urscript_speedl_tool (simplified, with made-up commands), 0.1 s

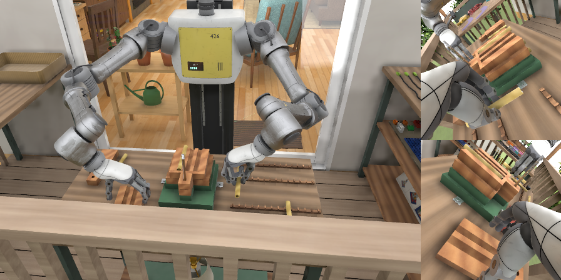R -274 704 718, 0 100 0, 100 0 0, 96, tips 9 -5 134, 25 107 135, 7 107 135, -11 107 131. L 69 662 731, -2 100 0, 99 2 -11, 9, tips 16 -38 135, 26 -63 136, 7 -64 135, -11 -45 61. Base. Camera 1574, -1 57 82, 100 3 0

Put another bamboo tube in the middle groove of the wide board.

right: speedl(in_tool([0.000, 0.000, 0.000, 0.00, 0.00, 0.00]), a=5)
right: rq_move(19)
right: set_thumb([0.000, 0.000, 0.000])
right: set_index([0.000, 0.000, 0.000])
right: set_middle([0.000, 0.000, 0.000])
right: set_ring([0.000, 0.000, 0.000])
left: speedl(in_tool([0.111, -0.187, -0.061, 0.00, 0.00, 0.00]), a=5)
left: rq_move(255)
left: set_thumb([0.000, 0.000, 0.000])
left: set_index([0.000, 0.000, 0.000])
left: set_middle([0.000, 0.000, 0.000])
left: set_ring([0.000, 0.000, 0.000])
set_base([0.000, 0.000, 0.00])
